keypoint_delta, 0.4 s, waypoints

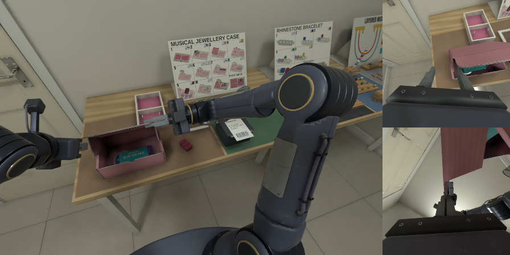R -133 384 370, -95 0 -30, 22 70 -68, 2. L -333 388 286, -18 76 62, 98 17 9, 54. Base. Camera 1418, 0 74 68, 100 0 0

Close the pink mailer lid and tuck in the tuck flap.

R504521486503498492497499509 L494458514504528453513507501 B500501500
